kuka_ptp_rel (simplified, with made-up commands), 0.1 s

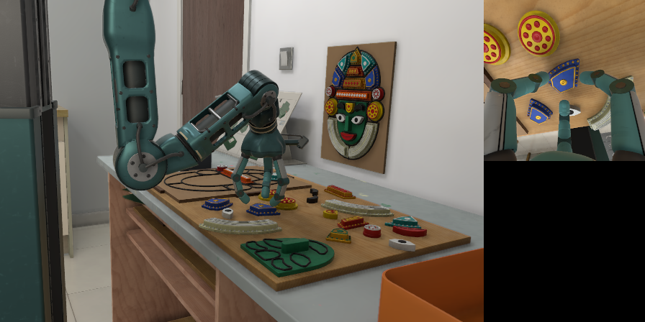R joints -5 -5 133 32 -100 139, 350 80 52, 0 0 -100, -50 -86 0, 53, tips 0 -34 152, 30 17 152, -31 18 152. Torso joints 657. Base. Camera 67 -801 302, 25 95 -18, 97 -25 3

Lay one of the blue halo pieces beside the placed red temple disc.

PTP_REL {A1 -0.19, A2 -0.21, A3 -0.56, A4 -0.16, A5 0.73, A6 -0.28}
